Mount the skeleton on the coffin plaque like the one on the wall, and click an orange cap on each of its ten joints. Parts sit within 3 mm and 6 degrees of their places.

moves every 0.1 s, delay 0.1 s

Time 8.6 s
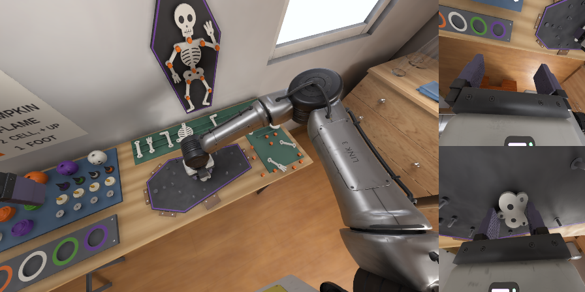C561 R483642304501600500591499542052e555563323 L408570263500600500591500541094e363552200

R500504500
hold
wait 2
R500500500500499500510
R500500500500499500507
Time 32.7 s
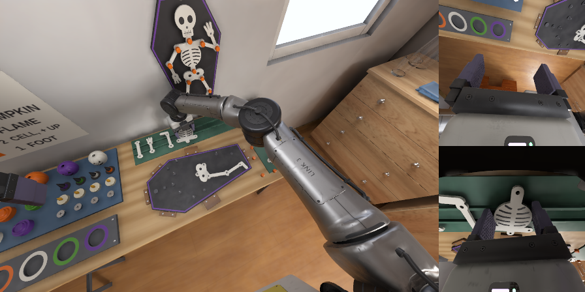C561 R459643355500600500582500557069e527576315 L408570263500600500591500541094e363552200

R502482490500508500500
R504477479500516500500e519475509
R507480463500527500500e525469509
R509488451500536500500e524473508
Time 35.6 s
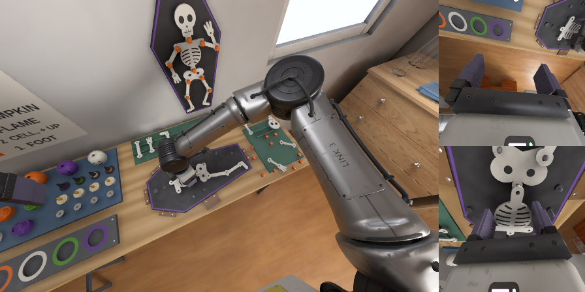C561 R468638299501600500566500425069e537553318 L408570263500600500591500541094e363552200

R500509500
R500508500
R500506500
R500504500
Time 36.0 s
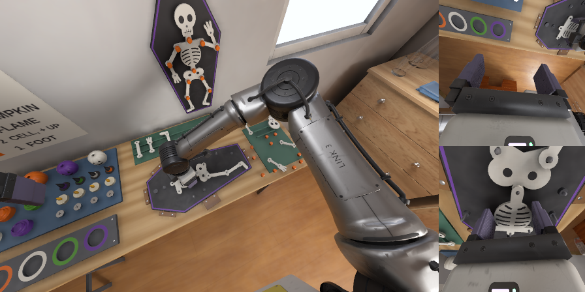C561 R468641299501600500566500425069e536555318 L408570263500600500591500541094e363552200

hold
R500501500
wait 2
R500500500500501500510
R500500500500500500508
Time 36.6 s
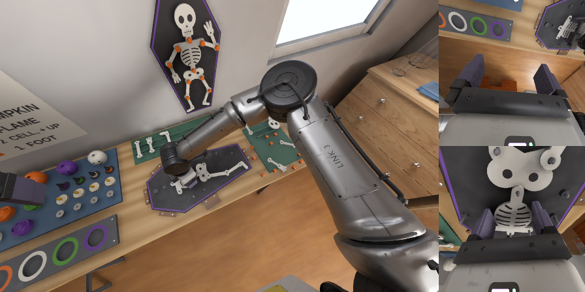C561 R468642299501600500566500425069e536555318 L408570263500600500591500541094e363552200

R500500500500500500500
hold
hold
hold
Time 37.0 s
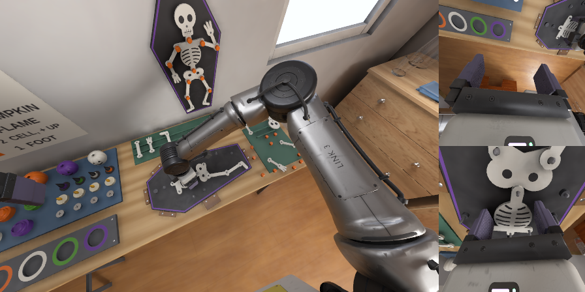C561 R468642299501600500566500425077e536555318 L408570263500600500591500541094e363552200

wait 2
R500496500
R501490500
R503482501500498500500
R510478502500494499467
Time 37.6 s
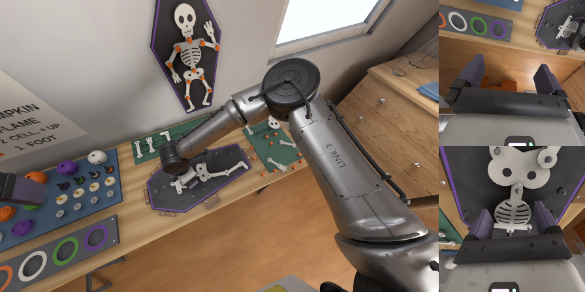C561 R469639299501600500566500425077e537554318 L408570263500600500591500541094e363552200

R527482505501485499500
R545491509502475498500e539485506
R561497512503466498500e551486506
R570499514504461498500e561487504
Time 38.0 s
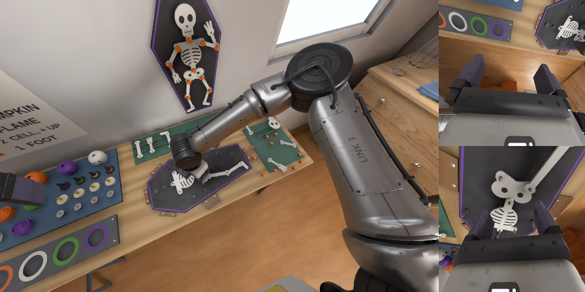C561 R482633302502600503584500445072e547548319 L408570263500600500591500541094e363552200

R572500514504460498500e568490501
R572501514504460498500e576500497
R572501513504459499500e587514491
R572500514504459500500e599529482
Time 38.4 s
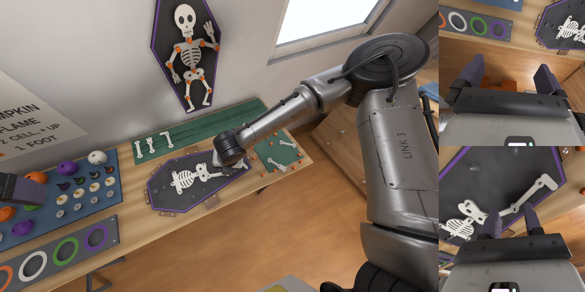C561 R511633308500600510600500500044e575545320 L408570263500600500591500541094e363552200

R571500514504460501500e600529469
R569501513504460501500e591521458
R563501511503463501500e581522451
R555500510503467501500e568528449
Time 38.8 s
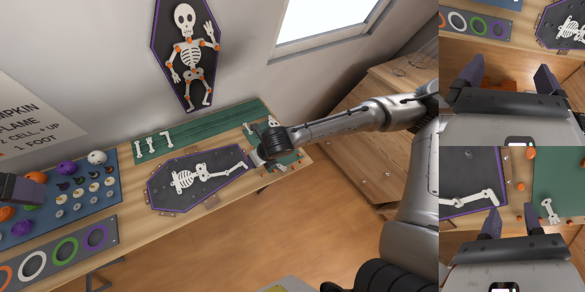C561 R540633313491599513584500554044e615555308 L408570263500600500591500541094e363553200

R543502508502475501500e550524456
R531502506502482501500e532514467
R517505504501489501500e514507483
R508507503
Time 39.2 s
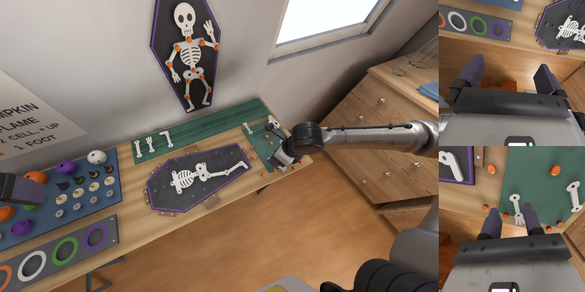C561 R556633316485598512562500578044e637564291 L408569263500600500591500541094e363552200

R502507501500498500500
R500505500
hold
hold
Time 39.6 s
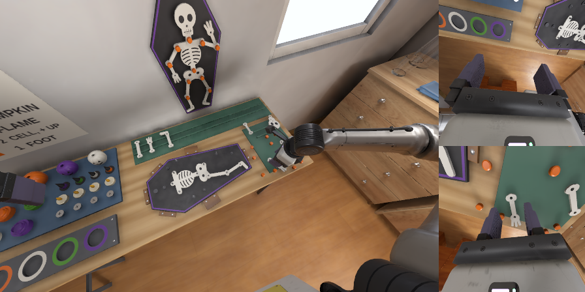C561 R557636317484598511560500580044e639565289 L408570263500600500591500541094e363552201

hold
R500500500
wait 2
R500504500500500500475
R501509500
R501512500
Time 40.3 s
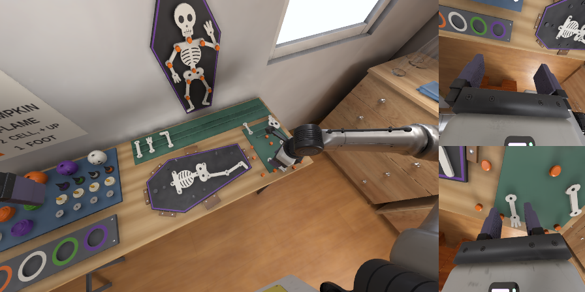C561 R557637317485598511560500580044e638565289 L408570263500600500591500541094e363552200

R500513500
R500511500
R500510500
R500507500
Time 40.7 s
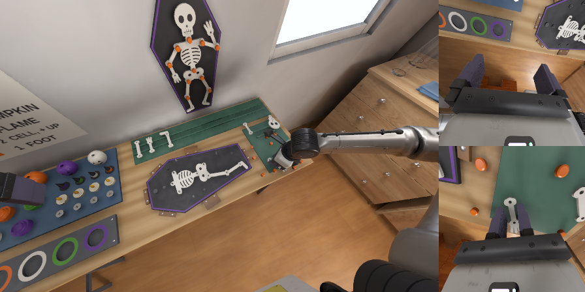C561 R558642317485598511560500580019e638567290 L408570263500600500591500541094e363552200

R500504500
hold
hold
R500500500500500500481
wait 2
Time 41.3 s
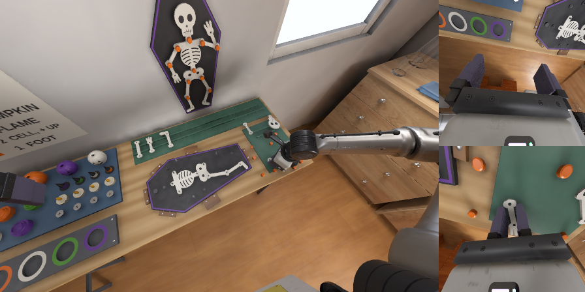C561 R558644317485598511560500580019e637567291 L408570263500600500591500541094e363552200

hold
hold
hold
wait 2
R500497500
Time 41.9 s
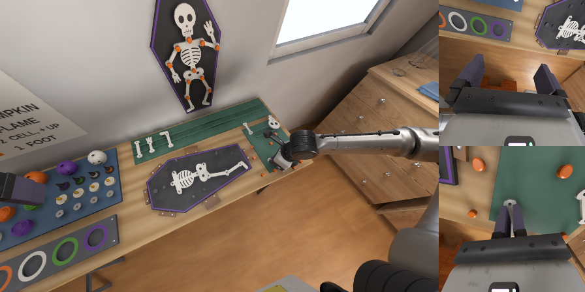C561 R557644317484598511560500580009e637567291 L408570263500600500591500541094e363552200

R499492500
R494482498500497500500
R486475494500494500500
R470477488500487500500
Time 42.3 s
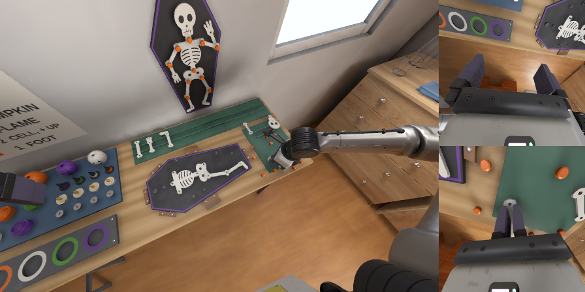C561 R556639316484598511558500582009e637566290 L408570263500600500591500541094e363552201

R455484481500480500500
R443492477500474500500
R438497474500472500500e444491545
R437500473500471500500e434491544
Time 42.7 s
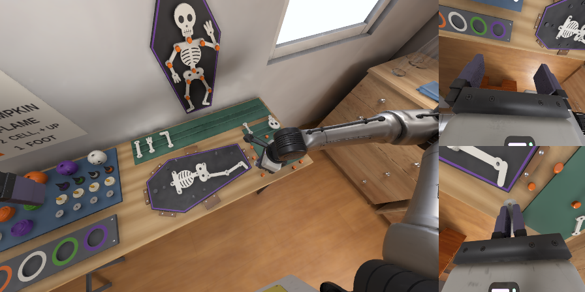C561 R537633308482598506531500595009e626562301 L408570263500600500591500541094e363552201

R437500473500471500500e430491539
R437500473499471501500e428494532
R438501473499471501500
R439500474500472501500
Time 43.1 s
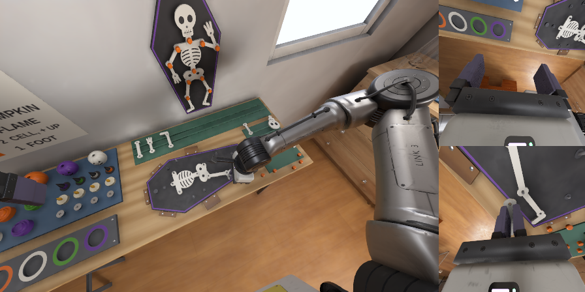C561 R511633297481598498490500600009e597560318 L408570263500600500591500541094e363552200

R442500475500473501500
R449499478500476500500
R457500482500480500500e447499501
R468500486500485500500
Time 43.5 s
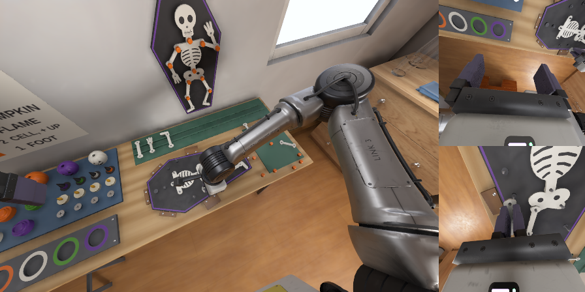C561 R488633287483598491455500589009e569560323 L408570263500600500591500541094e363552200

R479501491500490501500
R489502496500495501500
R496504498500498500500
R499503499
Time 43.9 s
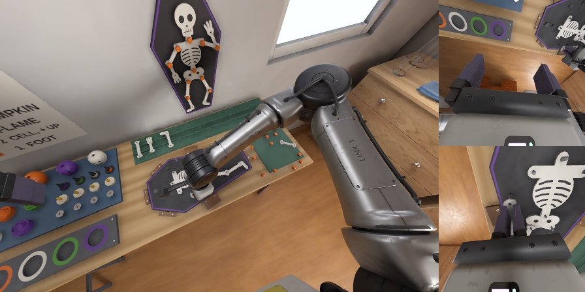C561 R480634283484598489444500583009e557560323 L408570263500600500591500541094e363552201

R499502500
hold
hold
hold
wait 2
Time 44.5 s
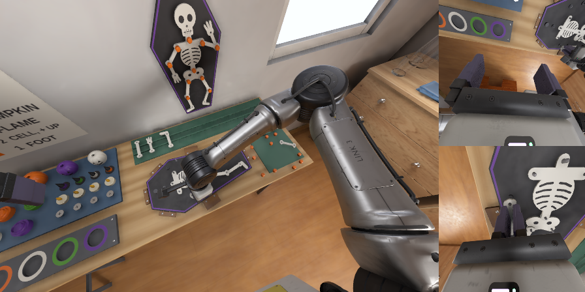C561 R480634283484598489444500583009e556561323 L408570263500600500591500541094e363552200

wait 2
R501502500
R501504500
R501506500
R500507500
R500508500
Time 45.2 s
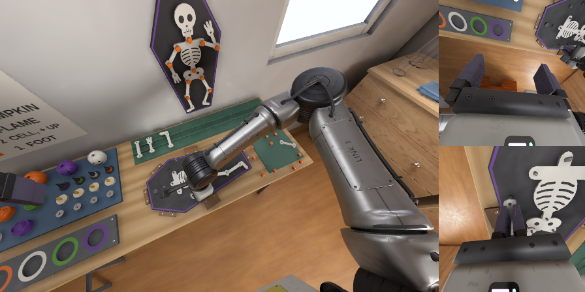C561 R480636283484598489444500583009e556562323 L408570263500600500591500541094e363552200

R500509500
R500509500
R500508500
R500506500
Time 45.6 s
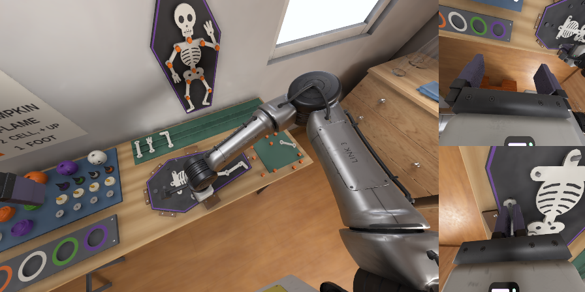C561 R480640283484598489444500583009e555564323 L408570263500600500591500541094e363552200

R500504500
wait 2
R500501500500500500510
R500501500500500500507
hold
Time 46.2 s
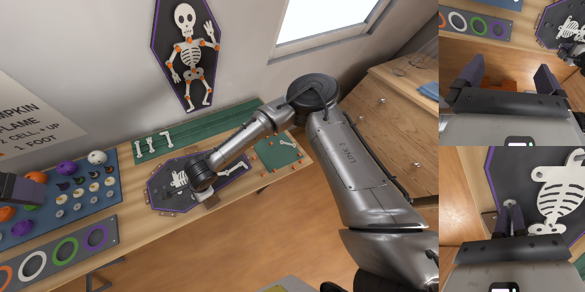C561 R480641283484598489444500583009e555565323 L408570263500600500591500541094e363552200

hold
hold
hold
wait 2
R500496500
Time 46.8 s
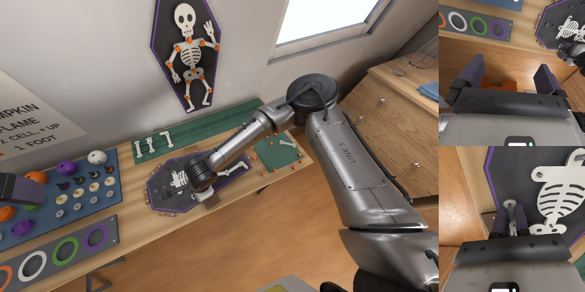C561 R480641283484598489444500583016e555566323 L408570263500600500591500541094e363552200

R501491501
R503483504500502500500
R507479511500507500528
R518484526500517499500e527484500
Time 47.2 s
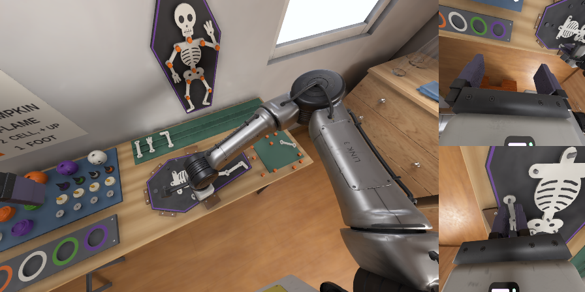C561 R482635285484598490447500585016e558562323 L408570263500600500591500541094e363552201

R529493542500526498500
R537498554501533497500
R541500559501537497500
R543500561501539497500
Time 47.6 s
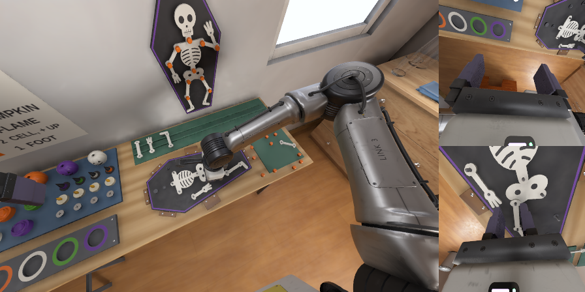C561 R493633302484599497481500598036e572559323 L408570263500600500591500541094e363552200

R543500561500540497500e545496491
R543500561500539497500e536498491
R543500562499539497500e532499491
R543500560499539497500e526501492
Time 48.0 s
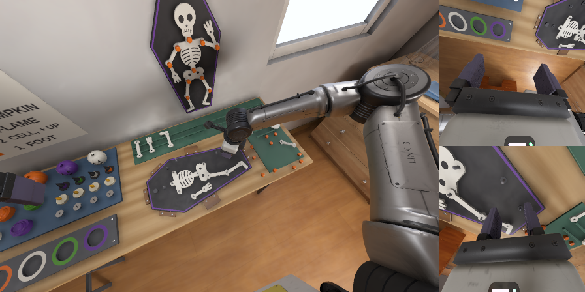C561 R511634328488599504537500593044e591559320 L408570263500600500591500541094e363553200

R542501559499538497500e520501493
R538500553499534498500
R533500547499530498500
R526501536499524499500
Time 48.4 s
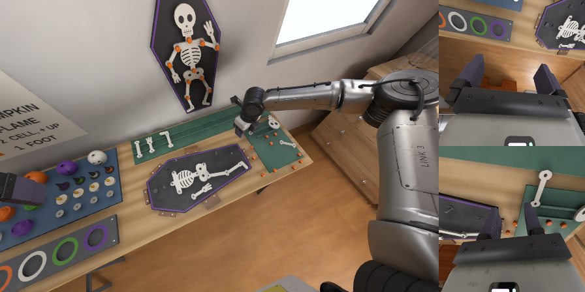C561 R528633351494600506578500562044e599559317 L408570263500600500591500541094e363552200

R518503525499517499500
R510507514500510499500
R504509507
R501508502500501500500
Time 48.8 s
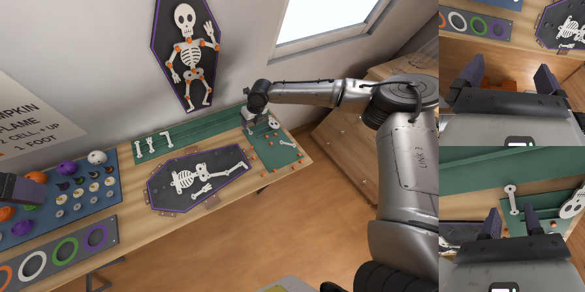C561 R534635360497600506590500543044e601561316 L408570263500600500591500541094e363552200

R500505501
hold
R500501500
hold
hold
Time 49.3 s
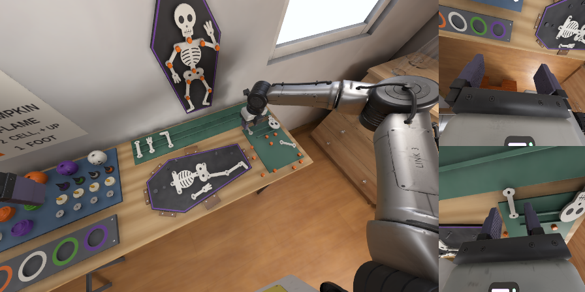C561 R535637361497600506590500543044e600562317 L408570263500600500591500541094e363552200

hold
R499504500500500500475
R499508499
R499512499e497501501
R500512499e498503501
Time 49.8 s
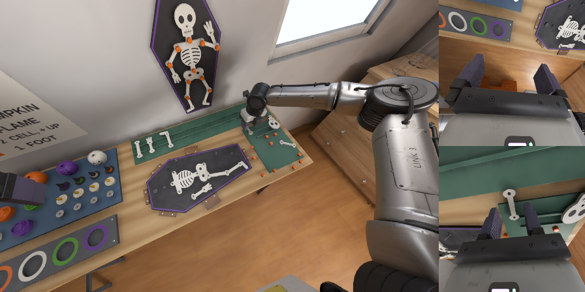C561 R534639361497600506590500543044e600563317 L408570263500600500591500541094e363552200

R500511500e498504501
R500509500
R500507500
R500504500
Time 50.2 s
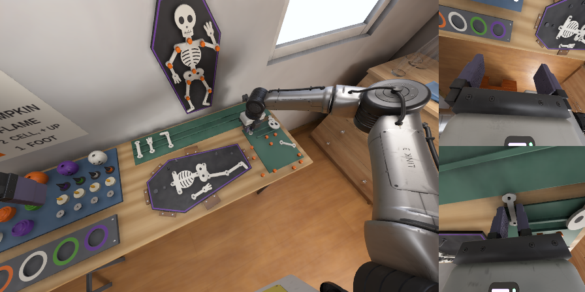C561 R534644360497600506590500543019e599565317 L408570263500600500591500541094e363552200

hold
hold
R500500500500500500481
hold
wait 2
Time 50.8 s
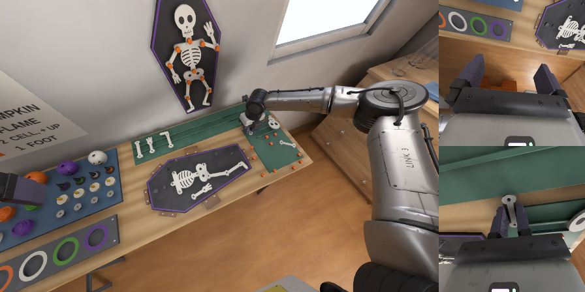C561 R534645361497600506590500543019e599566318 L408570263500600500591500541094e363552200

hold
hold
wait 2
R500496500
R500491499
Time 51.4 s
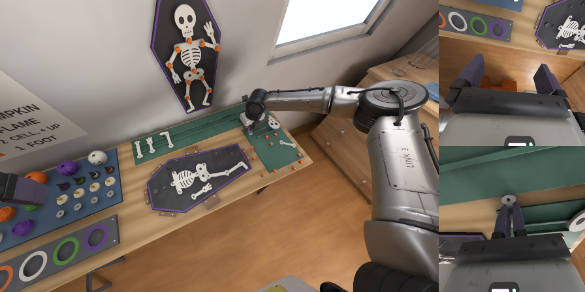C561 R534645361497600506590500543009e599566318 L408570263500600500591500541094e363552200

R496481495500499500500
R490475488500496500500
R478476475500492500500
R468484462500488500500e491486502
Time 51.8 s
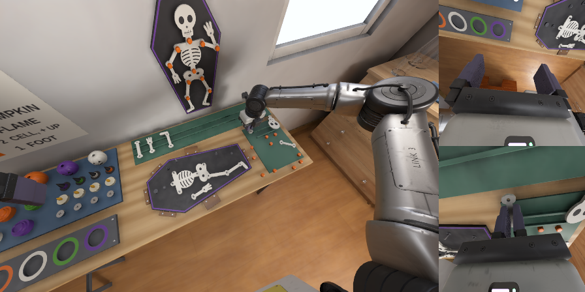C561 R533638358497600506589500545009e600562317 L408570263500600500591500541094e363552200

R459492452500486500500e480489506
R456497448500484500500e476492507
R455500447499484500500e469498509
R456501447499484500500e464499509
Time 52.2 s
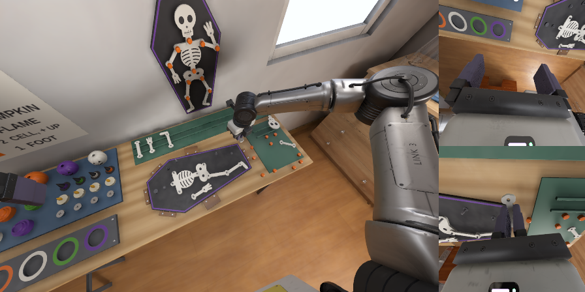C561 R517633340496600506579500561009e593558319 L408570263500600500591500541094e363552200

R455500447500484500500e460496508
R455500447500484501500e457499507
R455499447499484501500e452500505
R456500448499484500500e449500503
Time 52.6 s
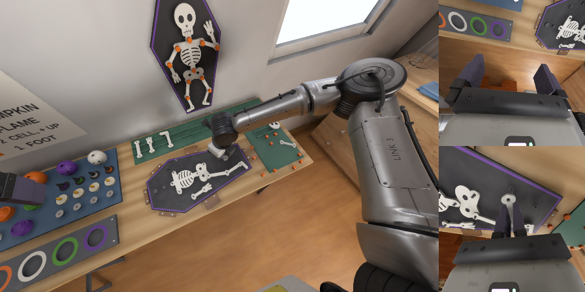C561 R499633318495600505563499578009e577557322 L408570263500600500591500541094e363552200

R457501448500484500500e446501500
R458500450500484500500e446502497
R463500455500486500500e452502495
R468500462500489500500e457503493
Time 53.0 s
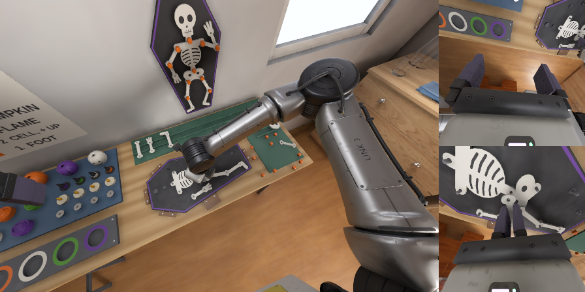C561 R481634297494600503544500590009e555557322 L408570263500600500591500541094e363552200

R477500472500492500500e469503494
R484501481499494500500e479501495
R491503490e488502497
R496504496500498501500
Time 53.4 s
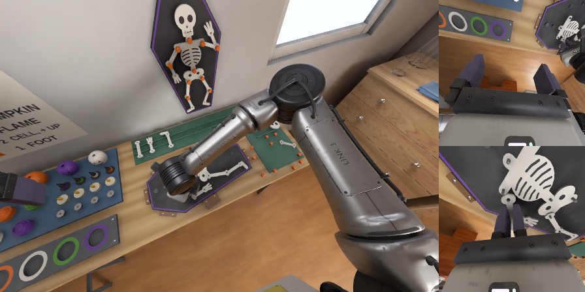C561 R471634284494600502532500595009e541558319 L408570263500600500591500541094e363552200

R499503499
R500503500500500500500
hold
hold
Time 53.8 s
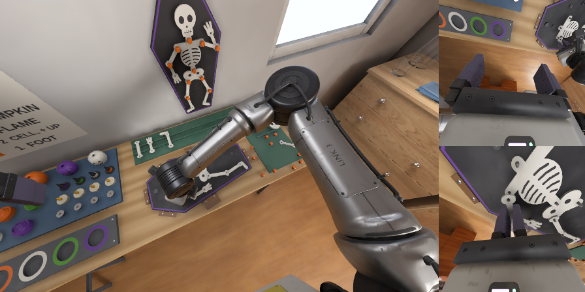C561 R470635283493600502530500595009e539559319 L408570263500600500591500541094e363552200

R500500500
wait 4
R500502500499500500500
R501504500
R501506500499500500500
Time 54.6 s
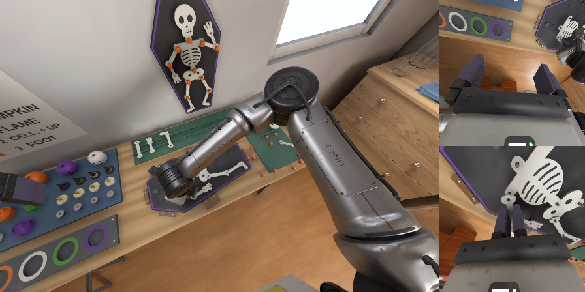C561 R470636283493600501530501595009e539560319 L408570263500600500591500541094e363552200

R501508500499500500500
R500509500
R500508500
R500507499
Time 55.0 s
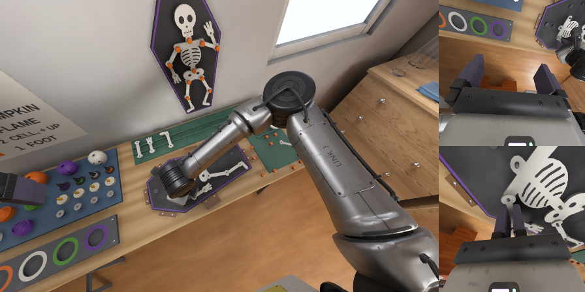C561 R470639283494600500530502595009e539562319 L408570263500600500591500541094e363552200

R500505500
R500503500
hold
hold
R500501500500500500510
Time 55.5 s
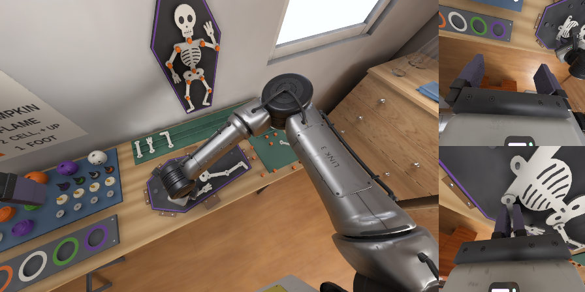C561 R470641283493600500530502595009e539563319 L408570263500600500591500541094e363552200

R500501500500500500507
hold
hold
hold
hold
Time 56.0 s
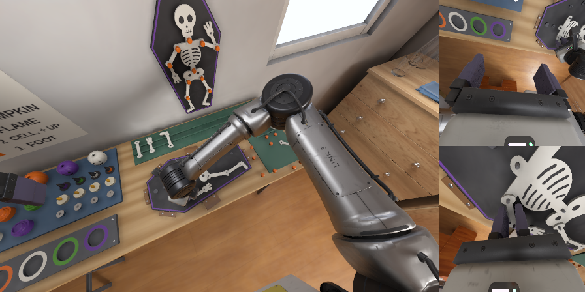C561 R470641283493600500530502595016e539564319 L408570263500600500591500541094e363552200

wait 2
R500496500 L496500498
R500491501 L489500495
R503485503500498500500 L474500488
R509482507500494500540 L459500482
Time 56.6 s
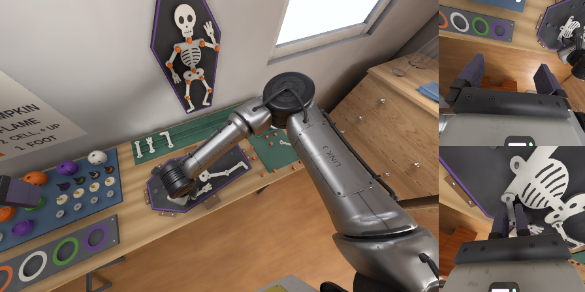C561 R470639283493600500530502595016e539563319 L405570261500600500591500541094e363553199

R522485518501486500540 L447500476
R535492530502479499540 L444500474
R544498537503474499540e553490507 L450500477
R546500539503473500540e555491504 L458501481e504505472
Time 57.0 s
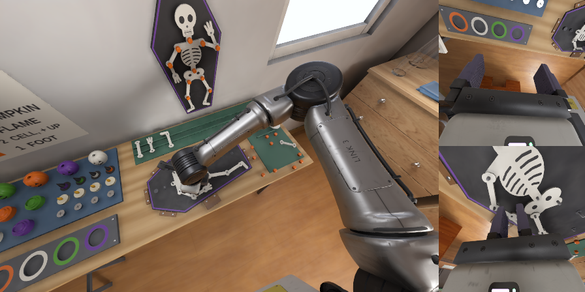C561 R480634292494600501508500600024e551558322 L384570252501600500591499541094e362559183

R548500542503471500540e559494500 L466501485e503500478
R550500544503469500538e562496497 L473500489e504499484
R552500545503467500500e563498492 L483500493e502497490
R553500545503467501500e561500489 L492499497e502498496
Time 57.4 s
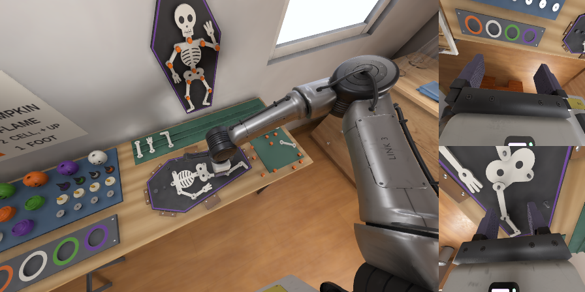C561 R500633309492600502467496594060e575555322 L371570246501600500591499541094e363560173

R553500546503467501500e560500485 L497499499
R552500545503467501500e554503483
R552501545503467502500e550505481
R552500544503467502500
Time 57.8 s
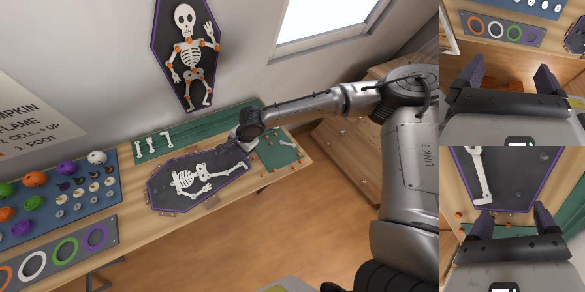C561 R522633328489599501428491569075e599556316 L369570245500600500591500541094e363560172

R552500545502467502500
R552500545502467503500
R551500544501467503500e524509486 L500500500
R551500543501468503500e516507490
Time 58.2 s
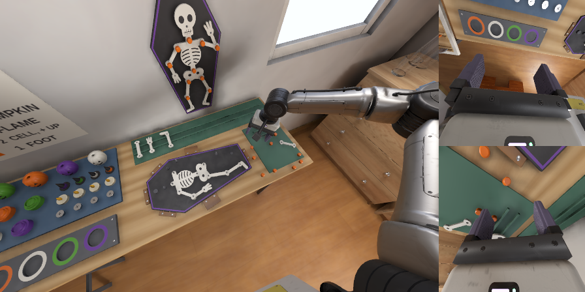C561 R544633347485599498405486529075e615560309 L369570245500600500591500541094e364560172

R546500539501471503500e509505494
R540500534501474502500
R531501526501480502500
R521502519501486501500
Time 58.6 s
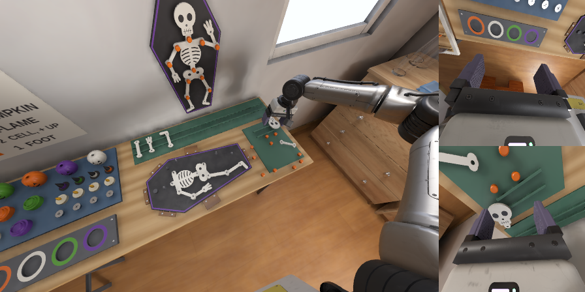C561 R562633362483598492402482491075e620562306 L369569245500600500591500541094e363560172

R513505511500491500500
R506506505500495500500
R502506502
R500504501
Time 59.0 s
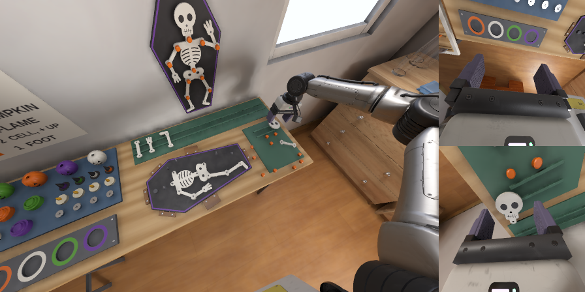C561 R567635366483598490404481480075e619564307 L369569245500600500591500541094e364560172

hold
hold
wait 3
R500505500500500500492
R500509500501500500500
